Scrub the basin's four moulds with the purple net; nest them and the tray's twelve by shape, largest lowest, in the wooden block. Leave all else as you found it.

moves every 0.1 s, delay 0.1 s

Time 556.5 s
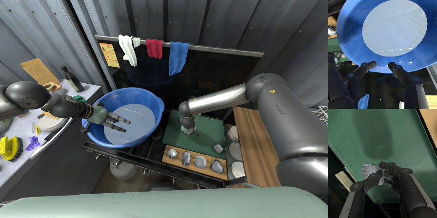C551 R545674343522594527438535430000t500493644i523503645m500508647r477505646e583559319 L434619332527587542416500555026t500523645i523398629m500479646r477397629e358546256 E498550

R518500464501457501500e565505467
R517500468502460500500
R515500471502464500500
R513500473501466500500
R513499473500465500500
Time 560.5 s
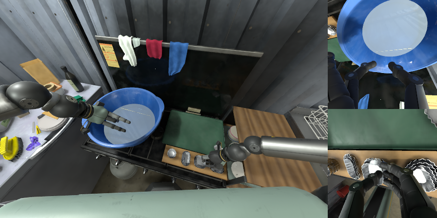C551 R565682297467594508592534479001t500491645i523504646m500509647r477506646e640565265 L434619333527587542416500555026t500523645i523398629m500479646r477397629e357546256 E498550

Rt500497500i500503500m500503500r500503500
Rt500493499i500509500m500507499r500507500
Rt500492500i500510501m500509500r500508501
Rt500494500i500509501m500509500
Rm500508501r500504501
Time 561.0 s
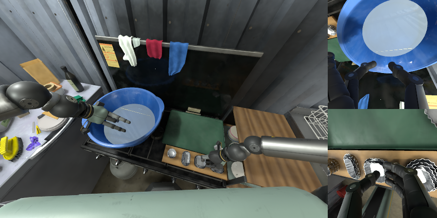C551 R565682297467594508592534479013t500484645i523512646m500515646r477513646e640565265 L434619333527587542416500555026t500523645i523398629m500479646r477397629e357546256 E498550

hold
R500498500m500504501
R501491502m500497500r500502500
R502483505500501500500t500498500i500503500m500498500r500504500
R503480507500506500500t500494500i500506500m500501500r500506500
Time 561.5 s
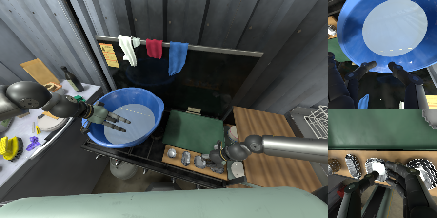C551 R565680297467594508592534478020t500482645i523516647m500520647r477516647e640564264 L434619333527587542416500555026t500523645i523398629m500479646r477397629e357546256 E498550

R504483508500513500500t500491500i500509500m500506500r500509500
R506488508499526501500
R507493508498539501500r500504500
R508496508498546501500
R508497509499546501500
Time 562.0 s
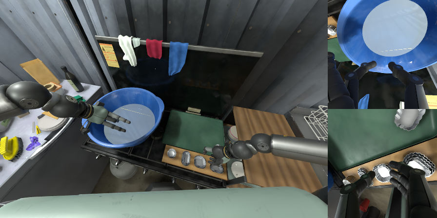C551 R569673303474594522566533433034t500474645i523525647m500525647r477525647e643562257 L434619333527587542416500555026t500523645i523398629m500479646r477397629e357546256 E498550

R508498509499546501500
R508498509498546502500e496502514
R508498510498545502500
R508497511498545501500
R507498509498543501500
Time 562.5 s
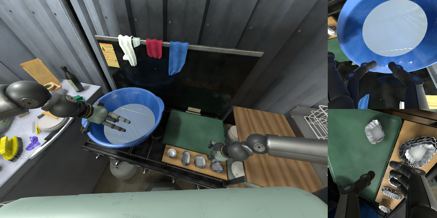C551 R574672309495595532492531405034t500473645i523525647m500525647r477525647e640563265 L434618333527587542416500555026t500523645i523398629m500479646r477397629e357546256 E498550

R507498510498542501500
R507498509498541501500
R508498510498541500500
R508498511498542500500
R508498512498544501500
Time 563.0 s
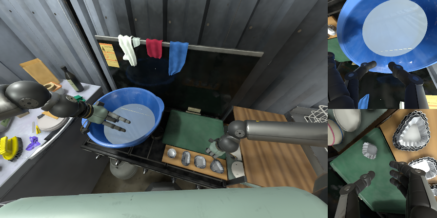C551 R578671314514596525433528431034t500473645i523525647m500525647r477525647e633566279 L434618333527587542416500555026t500523645i523398629m500479646r477397629e357546256 E498550

R509498511498546501500e481498528
R510498511498547501500e480489528
R510498512498548501500e481481527
R510498512498547501500e485487519
R510497512498546501500e489490513
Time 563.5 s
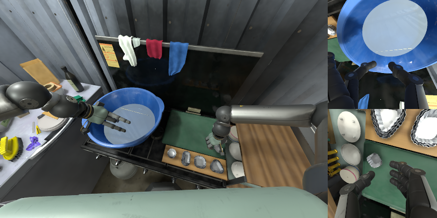C551 R583671320525597501404524514034t500473645i523525647m500525647r477525647e622562295 L434619332527587542416500555026t500523645i523398629m500479646r477397629e358546256 E498550

R511498511498547501500e494491508
R511498511498546501500
R511498511498546501500
R510498509499539501500
R505499505500521501500
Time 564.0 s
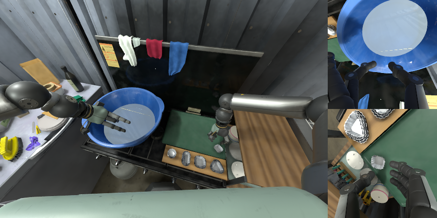C551 R588670326515597481440524576034t500473645i523525647m500525647r477525647e621560297 L434619332527587542416500555026t500523645i523398629m500479646r477397629e357546256 E498550

hold
hold
R501505498500502500500t500501500i500499500m500499500r500499500
R503512497500505500500t500504500i500495500m500495500r500496500
R504516497500506500500t500505500r500495500
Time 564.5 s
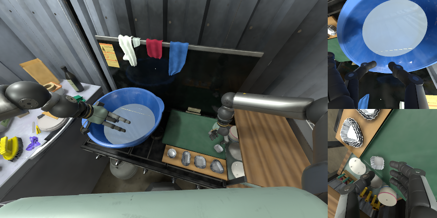C551 R589672326512597479452524585032t500474645i523524647m500524647r477524647e621562296 L434619332527587542416500555026t500523645i523398629m500479646r477397629e357546256 E498550

R504517497500506500500t500505500i500495500m500495500r500495500
R504517497501507500500t500501500i500499500m500499500r500499500
R503517496501507500500t500504498i500497499m500497499r500498499
R503515497500505500500t500501500i500499500m500499500r500499500e497506501
R502513497500503500500t500502500i500499500m500499500r500499500e496504503
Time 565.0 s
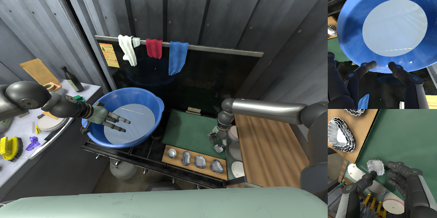C551 R591682325509597477463524589022t500479644i523519646m500519646r477519646e621567295 L434619332527587542416500555026t500523645i523398629m500479646r477397629e357546256 E498550

R502512497t500506498i500497499m500497499r500497499
R502511496t500500501i500499500m500499500r500499500
R501510496t500502501i500497501m500497501r500497501
R501508497499500499500t500500501i500500501m500500501r500501500
R500505499498500499500t500506498i500497499m500497499r500497499
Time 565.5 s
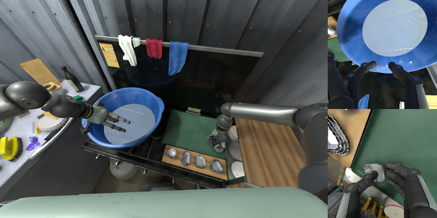C551 R592687324509597477464525590018t500482645i523517647m500517647r477517647e619570296 L434618332527587542416500555026t500523645i523398629m500479646r477397629e357546256 E498550

R500502499497500499500t500502500i500498500m500498500r500498500
R500501499497500499500t500503499i500498499m500497499r500498500
R500502499497500499500t500506498i500496499m500496499r500496499
R500502500497500498500t500510496i500495498m500495498r500495498
R500502499497500498500t500505499i500497500m500498500r500498500
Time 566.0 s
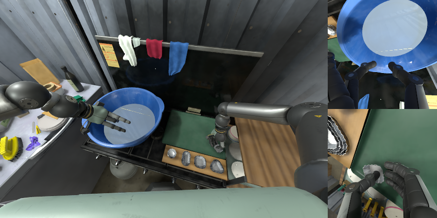C551 R592688324511595472465530589008t500487643i523513645m500512645r477513645e616571299 L434619332527587542416500555026t500523645i523398629m500479646r477397629e357546256 E498550

Rt500506498i500497500m500497500r500497500
Rt500505499i500497500m500497500r500497500
Rt500505498m500497499
R501499499t500505498i500497499m500496499r500497499
R501490499
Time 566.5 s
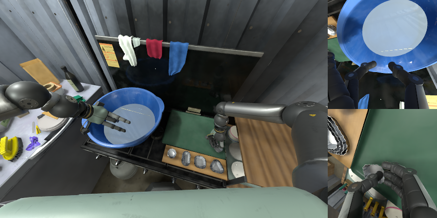C551 R592689323512595470465532588000t500493641i523508645m500509645r477509645e614572300 L434619332527587542416500555026t500523645i523398629m500479646r477397629e357546256 E498550

R500480500i500498500m500495499r500498500
R499471499t500504499e507482498
R498468497500498500500i500498500m500494498e505476501
R495475495500490500500r500499500e501479503
R493485493500480499500t500505498m500493498r500498500e496487506
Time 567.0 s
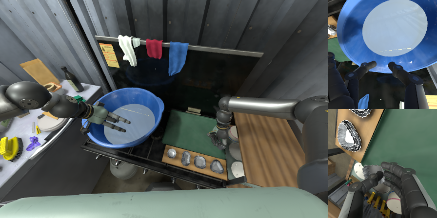C551 R591676323514595472459532586000t500494642i523506645m500509646r477507645e618563299 L434619332527587542416500555026t500523645i523398629m500479646r477397629e357547256 E498550

R492491492500467499500i500498500
R491494491501458499500t500506498
R490496489502453498500m500492497
R490498488502453498500i500498499r500498499e494495506
R489499488501453499500t500507497i500497499
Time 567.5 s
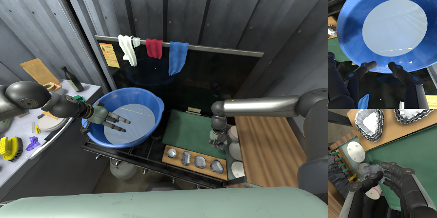C551 R587673319531595489416532543000t500494642i523505645m500509646r477506645e616560301 L434619332527587542416500555026t500523645i523398629m500479646r477397629e357546256 E498550

R489499488501453499500m500491497
R489499487502454499500
R490500486502453499500e511505489
R490500487501454499500e521511479
R491500488501457499500e529513469
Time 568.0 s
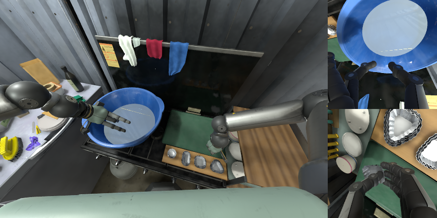C551 R580673313527594522417535456000t500494642i523505645m500509646r477506645e620561298 L434619332527587542416500555026t500523645i523398629m500479646r477397629e358546256 E498550

R493500490502462499500
R494499491502467499500
R494499492501470499500
R494500492501470499500
R495499493501470500500
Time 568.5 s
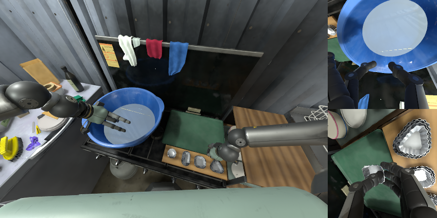C551 R577673309513592536454538420000t500494642i523505645m500509646r477506645e631562283 L434619333527587542416500555026t500523645i523398629m500479646r477397629e357546256 E498550

R494499493501470500500
R493499493502468500500
R492500492502464500500e515502456
R492500492501462500500e513504457
R493499491502458499500m500490496r500499500
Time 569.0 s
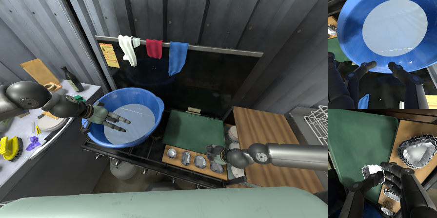C551 R572673305488592538514540409000t500494642i523505645m500509646r477506645e643563257 L434619333527587542416500555026t500523645i523398629m500479646r477397629e357546256 E498550

R492499490502454499500
R490500491502452499500
R490500491502453499500
R490499491502452499500
R491499491501454499500
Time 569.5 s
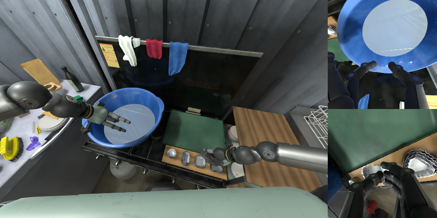C551 R567673301466591522575541448000t500494642i523505645m500509646r477506645e644561253 L434619333527587542416500555026t500523645i523398629m500479646r477397629e357546256 E498550

R494499494501471499500
hold
R500500499500498500500
hold
hold
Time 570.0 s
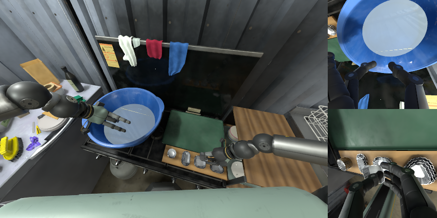C551 R565673299461591510588541477000t500494642i523505645m500509646r477506645e643561257 L434619333527587542416500555026t500523645i523398629m500479646r477397629e357546256 E498550

R497505495498504495500
R495510491497508489500
R494512491497508489500e491507528
R496512493498506492500
R498512496
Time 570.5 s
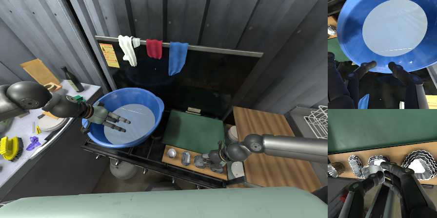C551 R564679296475596510590527467000t500494642i523505645m500509646r477506645e639565267 L434619333527587542416500555026t500523645i523398629m500479646r477397629e357546256 E498550

R500511497499501498500i500499500m500489495
R500506498
R500502499
hold
hold
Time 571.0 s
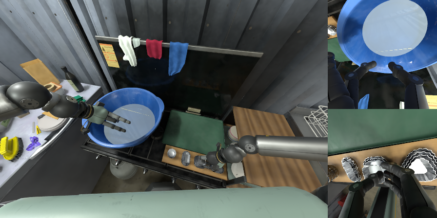C551 R563682295476597509590525465000t500494642i523505645m500509646r477506645e638566269 L434619333527587542416500555026t500523645i523398629m500479646r477397629e357547256 E498550

Rt500505498m500492496
Rt500502499i500499500m500497499r500499500
Rt500499500i500501500m500501500r500501500
hold
Rt500499500i500501500m500501500r500502500
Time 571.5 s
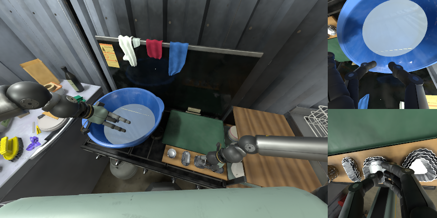C551 R563682295476597509590525465000t500492643i523506646m500510647r477507645e638566269 L434619333527587542416500555026t500523645i523398629m500479646r477397629e357547256 E498550

Rt500499500i500502500
Rt500497500i500504500m500503500r500503500
Rt500493500i500508500m500505499r500506500
Rt500492501i500508501m500505500r500507501
hold
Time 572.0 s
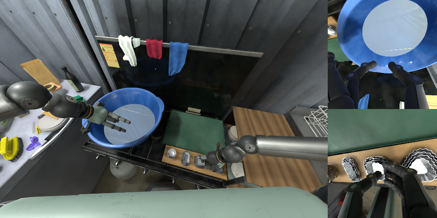C551 R563682295476597509590525465008t500488643i523511646m500514646r477511645e638566269 L434619333527587542416500555026t500523645i523398629m500479646r477397629e357547256 E498550

R500498499t500496502
R500491499
R500482500t500497501i500503500m500502500r500503500
R499473501t500494500i500506500m500505500r500507500
R496467503500499499500t500491500i500509500m500509500r500510500
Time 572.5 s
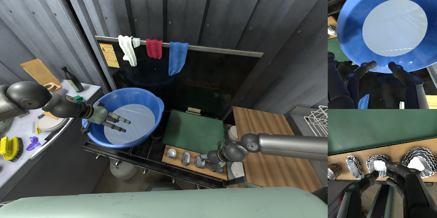C551 R563677295476597509590525465017t500482645i523516647m500517647r477516646e639565267 L434619333527587542416500555026t500523645i523398629m500479646r477397629e357546256 E498550

R492461507498498495500t500489500i500511500m500511500r500511500
R489456511497496492500t500488500i500512500m500511500r500511500e486484536
R487454514497496491500t500487500i500512500m500511500r500511500
R487453515497496490500t500487500i500512500m500512500r500512500
R488454514497496490500t500487500i500511500m500512500r500512500
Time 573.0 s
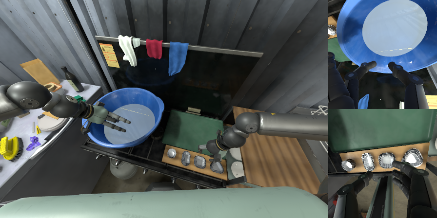C551 R558652301488599504595513470051t500465645i523534647m500534647r477534646e633554282 L434619333527587542416500555026t500523645i523398629m500479646r477397629e357546256 E498550

R489456513497496491500t500488500i500511500m500512500r500512500e470465540
R491465510497497493500t500488500i500512500m500512500r500512500e471462531
R493473507498497494500t500488500i500512500m500512500r500512500e477467522
R496486503t500491500e486482511
hold
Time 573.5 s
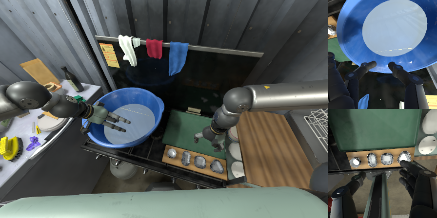C551 R554635306500600500597500475083t500450645i523550647m500550647r477550647e622540295 L434619332527587542416500555026t500523645i523398629m500479646r477397629e358546256 E498550

hold
R501499499500500500500
hold
hold
hold
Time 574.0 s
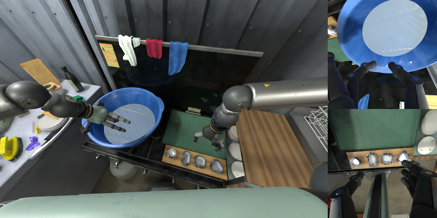C551 R554634306500600500597500475089t500446645i523553647m500553647r477553646e621538296 L434618332527587542416500555026t500523645i523398629m500479646r477397629e357546256 E498550

hold
hold
hold
hold
hold
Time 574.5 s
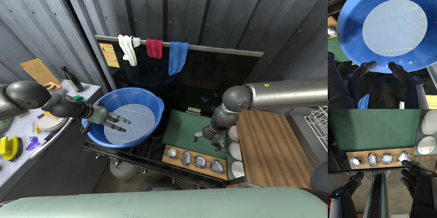C551 R554634306500600500597500475089t500446645i523553647m500553647r477553646e621538296 L434618332527587542416500555026t500523645i523398629m500479646r477397629e357546256 E498550

hold
hold
hold
hold
hold
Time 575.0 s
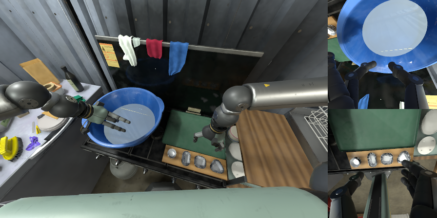C551 R554634306500600500597500475089t500446645i523553647m500553647r477553646e621538296 L434618332527587542416500555026t500523645i523398629m500479646r477397629e357546256 E498550

done
